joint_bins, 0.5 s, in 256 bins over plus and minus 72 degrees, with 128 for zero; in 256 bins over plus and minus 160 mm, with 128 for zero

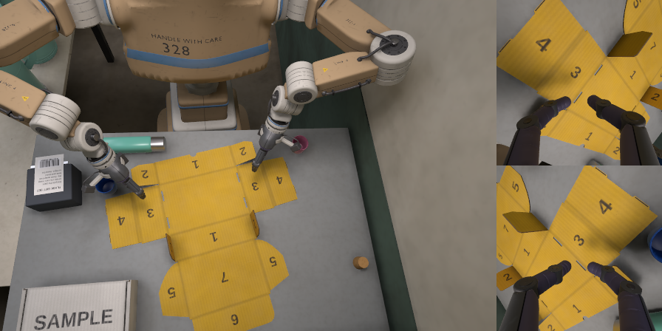R joints 109 47 -114 118 -51 -7 -65, 432 -212 90, 32 31 -90, -64 -62 -45, 22, tips 0 -19 146, 0 19 147. L joints 109 32 -110 130 -59 -19 -32, 383 140 93, 36 -26 -90, 72 -53 44, 22, tips 0 20 146, 0 -19 146. Torso joints 434. Base. Camera 696 -19 960, -33 14 -93, 13 99 10

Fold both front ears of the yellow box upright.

119 145 121 143 134 112 121 44 128 128 128 128 128 128 118 130 118 145 128 104 136 45 128 128 128 128 128 128 128 128 128 128
